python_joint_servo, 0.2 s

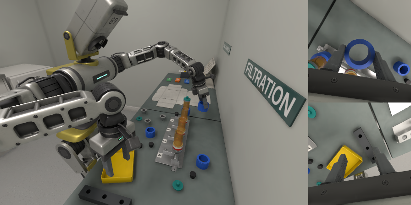R joints 112 72 -102 123 -80 94 65, 351 -290 243, 0 0 -100, -25 -97 0, 55. L joints 111 37 -119 84 -91 68 69, 578 245 211, 32 13 -94, 37 -93 0, 57. Torso joints 418. Base. Camera 534 -532 594, -27 84 -46, 95 31 1
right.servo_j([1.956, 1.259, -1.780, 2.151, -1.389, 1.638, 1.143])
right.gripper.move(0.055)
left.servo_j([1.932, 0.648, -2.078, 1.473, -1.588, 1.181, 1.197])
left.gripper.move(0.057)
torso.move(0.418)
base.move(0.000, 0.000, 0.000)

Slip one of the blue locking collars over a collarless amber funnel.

right.servo_j([1.956, 1.259, -1.780, 2.150, -1.389, 1.638, 1.143])
left.servo_j([2.019, 0.752, -2.053, 1.704, -1.588, 1.214, 1.134])
left.gripper.move(0.052)
